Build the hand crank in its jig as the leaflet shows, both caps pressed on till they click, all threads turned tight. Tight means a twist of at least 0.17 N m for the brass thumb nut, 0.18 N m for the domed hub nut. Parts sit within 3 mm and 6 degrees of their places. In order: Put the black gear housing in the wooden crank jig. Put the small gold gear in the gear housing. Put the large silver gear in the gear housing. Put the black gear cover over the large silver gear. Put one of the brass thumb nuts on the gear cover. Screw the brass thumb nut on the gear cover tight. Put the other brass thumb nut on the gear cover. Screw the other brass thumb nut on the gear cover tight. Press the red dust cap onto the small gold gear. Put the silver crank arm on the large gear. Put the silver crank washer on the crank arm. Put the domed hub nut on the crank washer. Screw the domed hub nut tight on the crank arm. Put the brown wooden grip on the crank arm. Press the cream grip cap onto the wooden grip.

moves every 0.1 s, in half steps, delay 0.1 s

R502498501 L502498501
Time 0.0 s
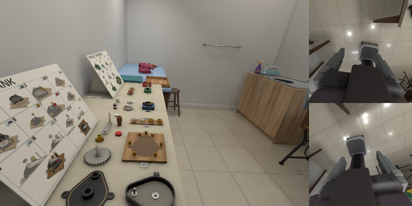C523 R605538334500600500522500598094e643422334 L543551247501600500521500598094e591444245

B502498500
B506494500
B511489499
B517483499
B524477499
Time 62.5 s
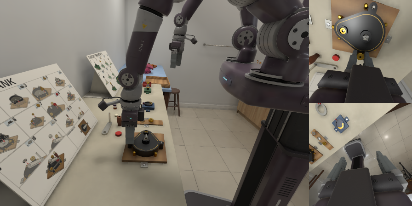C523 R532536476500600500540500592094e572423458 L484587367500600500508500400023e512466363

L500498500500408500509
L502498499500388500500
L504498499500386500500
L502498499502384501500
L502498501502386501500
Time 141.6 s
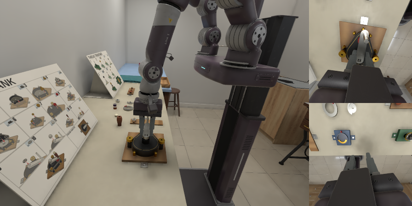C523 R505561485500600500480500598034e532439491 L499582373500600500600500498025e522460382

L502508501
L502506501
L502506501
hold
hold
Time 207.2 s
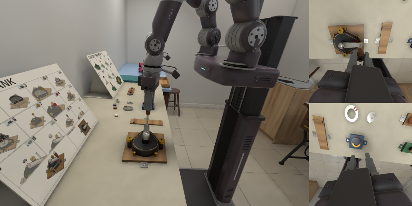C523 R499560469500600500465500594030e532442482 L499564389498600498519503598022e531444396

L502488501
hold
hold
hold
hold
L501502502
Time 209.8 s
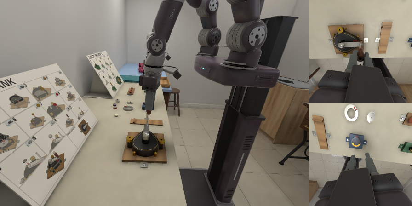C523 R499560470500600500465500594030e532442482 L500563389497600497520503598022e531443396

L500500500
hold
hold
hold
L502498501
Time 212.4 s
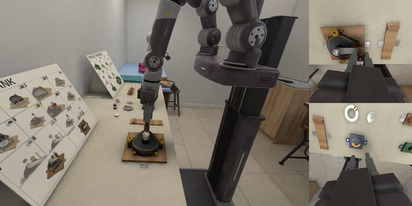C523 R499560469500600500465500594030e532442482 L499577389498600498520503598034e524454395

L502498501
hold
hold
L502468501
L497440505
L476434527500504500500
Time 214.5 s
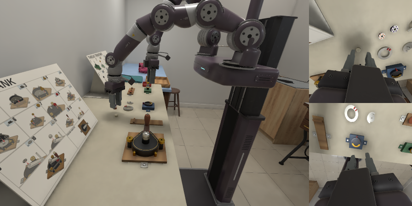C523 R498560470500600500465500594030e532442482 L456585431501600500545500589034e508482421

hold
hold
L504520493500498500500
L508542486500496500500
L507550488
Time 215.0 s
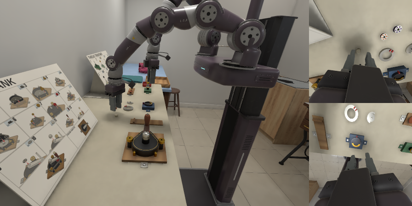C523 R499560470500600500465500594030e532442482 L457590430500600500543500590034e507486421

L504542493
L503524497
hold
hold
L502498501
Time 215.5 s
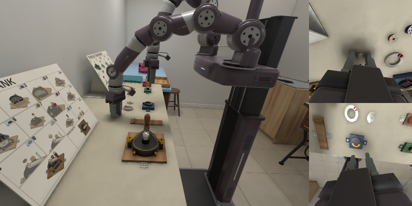C523 R499560470500600500465500594030e532442482 L457596429500600500543500590034e507491420

L502498501500500500466
hold
hold
hold
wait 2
L502470501
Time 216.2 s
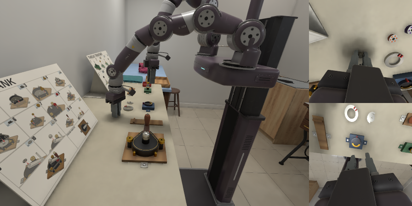C523 R499560470500600500465500594030e532442482 L457596429500600500543500590017e507491420

L502438501
L502408501
L507394498500498500500
L519392484500496500500
L535400468498492499500
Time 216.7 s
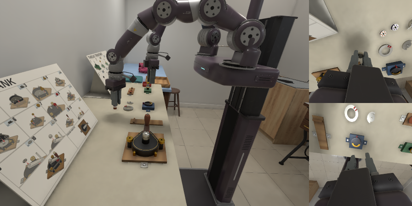C523 R499560470500600500465500594030e532442482 L458574428499600500542500591017e511470419

L555426449498488499500
L570454434498484499500
L580478424498480499500
L583492421498480499500
L583498421498480499500
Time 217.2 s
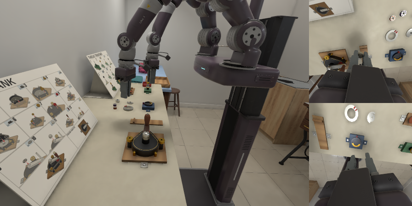C523 R499560470500600500465500594030e532442482 L476563411497600499528502596017e521452410

L585498423498480499500
L585500423498480499500
L582504425498482499500
L566512439496486499500
L549518457496488499500
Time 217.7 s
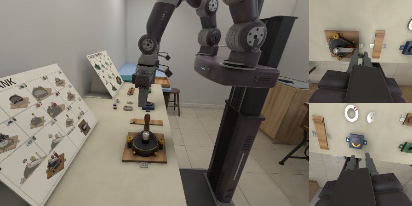C523 R499560469500600500465500594030e532442482 L496565392497600498512502599017e529445398

L527512478
L510504492
hold
hold
hold
L502502501
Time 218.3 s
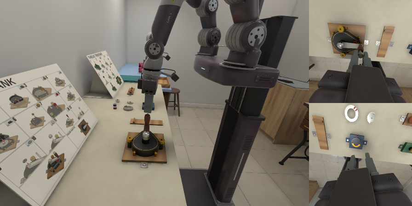C523 R498560470500600500465500594030e532442482 L499566389498600497509504600017e529446397

L502506501501500498500
L502510501501500496500
L502510501
L500508500
L502508501
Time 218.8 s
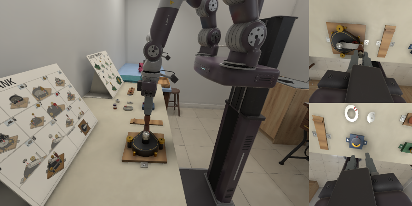C523 R498560469500600500465500594030e532442482 L499569389500600497509503600017e527448396

L504510501
L502510501
L502514501
L504516501
hold
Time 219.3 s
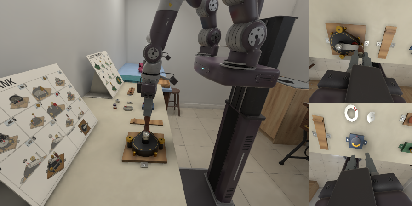C523 R499560470500600500465500594030e532442482 L498570389499600497509503600017e527449396

L502500501
hold
L502500501
hold
hold
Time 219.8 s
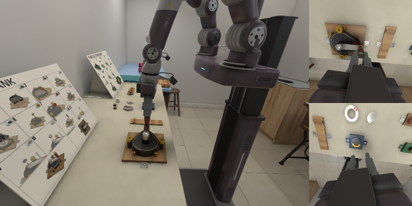C523 R498560470500600500465500594030e532442482 L498570389499600497509503600017e527449396

hold
L504500501500500500511
hold
hold
hold
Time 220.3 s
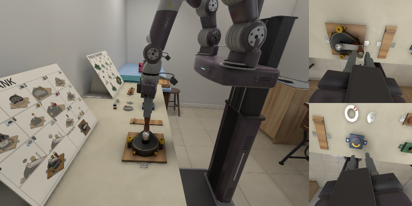C523 R498560469500600500465500594030e532442482 L499570389499600497509503600028e527449396

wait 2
L504474501
L504448501
L504424501
L505414503
L507424504
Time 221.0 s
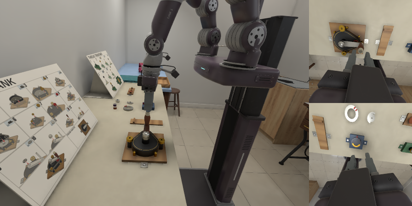C523 R498560469500600500465500594030e532442482 L499559389499600497509503600028e535439397

L508444502
L504468501
hold
L502498501
hold
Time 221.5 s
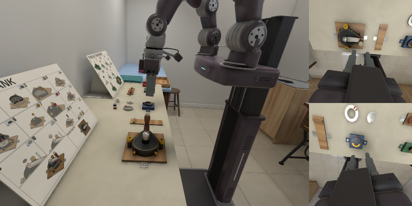C523 R498560469500600500465500594030e532442482 L500549389499600497509503600028e539434398

hold
hold
hold
hold
hold
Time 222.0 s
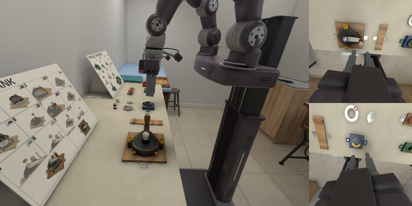C523 R499560469500600500465500594030e532442482 L500549389499600497509503600028e539434398

hold
hold
hold
hold
hold
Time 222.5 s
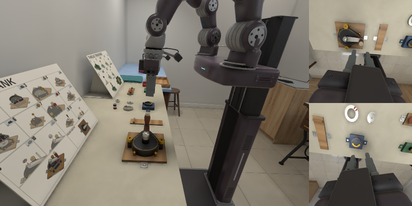C523 R498560469500600500465500594030e532442482 L500549389499600497509503600028e539434398

done
